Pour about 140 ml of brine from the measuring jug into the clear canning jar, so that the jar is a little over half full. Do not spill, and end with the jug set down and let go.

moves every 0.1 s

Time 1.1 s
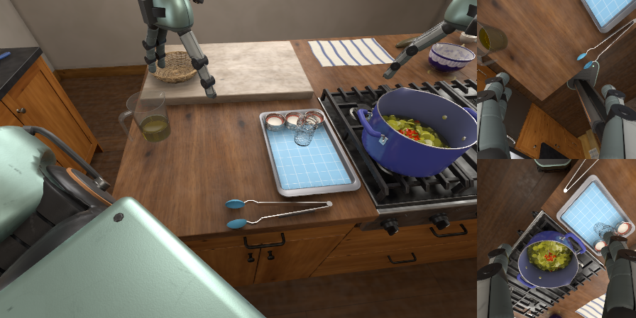C550 R586558343500600500421500562126t500425646i512574647m488574647e568525270 L472560350500600500578500438126t500575645i512426647m488426647e408496303

R500500496 L500499498
R500497497 L500496498
R500489497e500491500 L500489498e502489501
R500481497e500483500 L500481498e502481501
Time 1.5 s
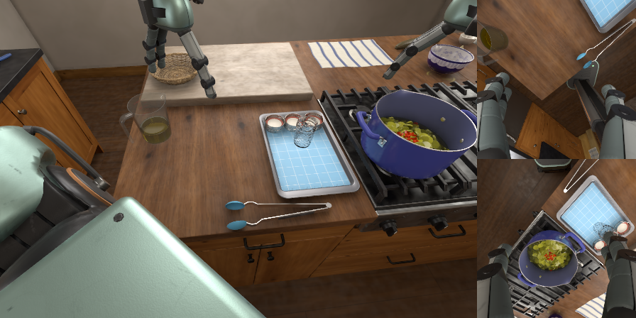C550 R588558343500600500422500562126t500425646i512574647m488574647e570525269 L474559350500600500578500438126t500575645i512426647m488426647e409497302

R500477496e500480500 L500477498e502478501
R500478496e500480500 L500478498e501478501
R500486496e500487500 L500485498e501486501
hold
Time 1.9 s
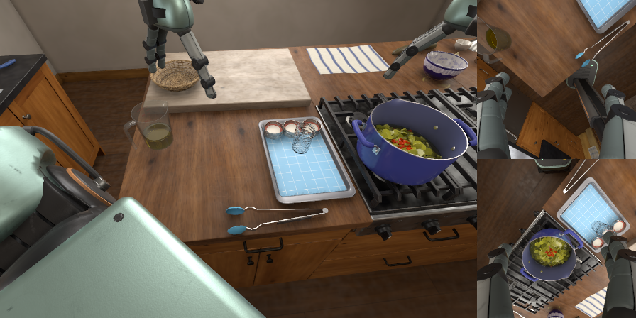C550 R585559344500600500423500563126t500425646i512574647m488574647e565525271 L471560353500600500577500437126t500575645i512426647m488426647e406497307

hold
hold
hold
hold
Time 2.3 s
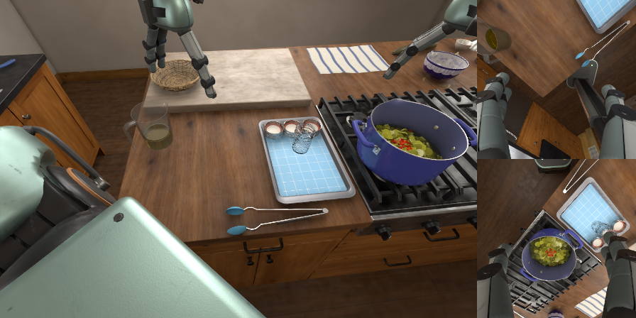C550 R590557343500600500422500562126t500425646i512574647m488574647e571523269 L475558351500600500578500438126t500575645i512426647m488426647e411495303

L503500496497498497500
L506502495492496493500
R499500497 L511504496486493489500
L515505497481490485500
